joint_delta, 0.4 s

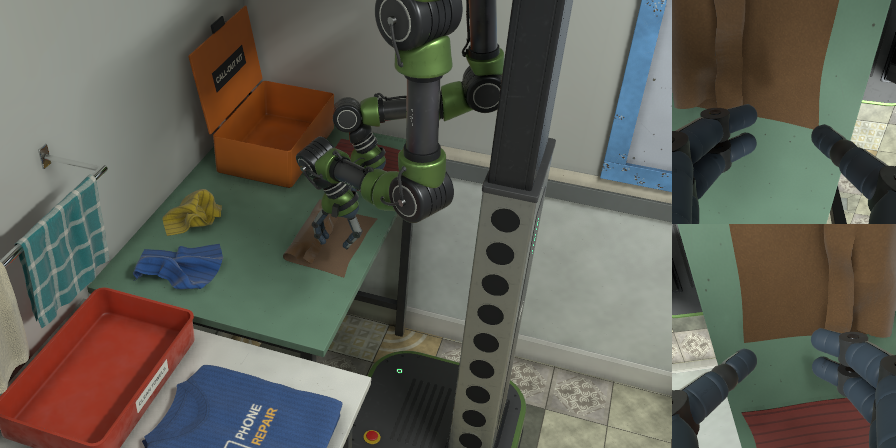R joints -19 -16 98 12 -114 21, 287 -132 86, 11 0 -99, 99 0 11, 40, tips 0 -29 145, 12 28 147, -12 28 147. L joints -29 -12 95 17 -112 32, 287 77 86, 10 0 -99, -99 0 -10, 40, tips 0 29 146, 12 -28 147, -12 -27 147. Torso joints 829. Base. Camera -278 1647 1401, 27 -75 -60, -94 -34 1

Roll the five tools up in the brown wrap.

R513536457487513483499t500500500i500500500m500500500 L521531461480513473499t500500500i500500500m500500500 B500500500
